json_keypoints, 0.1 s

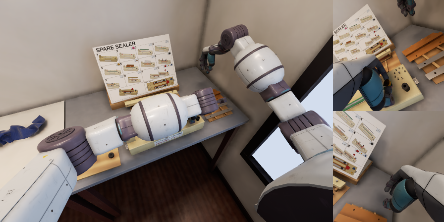R 762 -554 997, 0 0 -100, 99 -11 0, 21, tips 21 37 154, 33 79 154, 9 79 155. L 566 -326 892, 0 0 -100, -100 -4 0, 10, tips 24 -35 133, 26 -77 136, 9 -55 93. Base. Head -24 48. Camera 153 -33 1497, 61 -27 -75, -41 -91 0
{"right": {"points": [761.2, -553.8, 1117.4, 741.2, -551.6, 997.3, 782.1, -555.9, 997.5], "thumb": [21.1, 37.3, 153.6], "index": [33.1, 78.6, 154.4], "middle": [8.7, 79.0, 154.6]}, "left": {"points": [566.0, -325.7, 1012.2, 550.8, -326.3, 892.2, 581.2, -325.1, 892.2], "thumb": [23.6, -35.0, 133.1], "index": [26.4, -76.8, 135.6], "middle": [8.8, -54.8, 92.8]}, "base": [0.0, 0.0, 0.000], "head": [-0.419, 0.845]}

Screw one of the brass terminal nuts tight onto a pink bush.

{"right": {"points": [761.6, -553.1, 1117.5, 741.7, -551.0, 997.4, 782.6, -555.4, 997.6], "thumb": [20.9, 36.6, 153.6], "index": [33.3, 78.5, 154.4], "middle": [8.7, 78.8, 154.7]}, "left": {"points": [566.1, -325.1, 1012.3, 552.0, -325.8, 892.3, 580.1, -324.7, 892.3], "thumb": [24.2, -36.3, 132.6], "index": [26.9, -72.9, 134.6], "middle": [8.8, -54.8, 92.2]}, "base": [0.1, 0.1, 0.000]}
